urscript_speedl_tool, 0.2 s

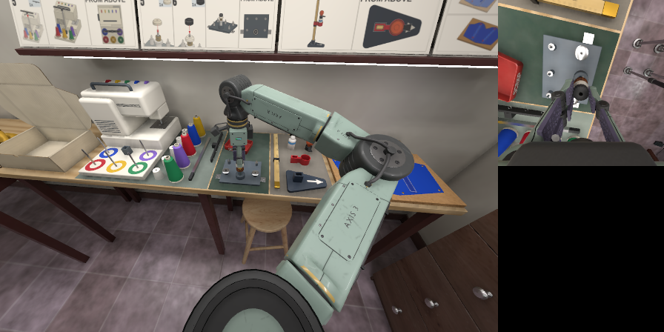R -35 408 459, 0 100 0, 8 0 -100, 25. Camera 512, 0 69 72, 100 0 0

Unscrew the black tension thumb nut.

speedl(in_tool([0.001, 0.000, -0.003, 0.00, 0.00, -2.09]), a=5)
rq_move(255)
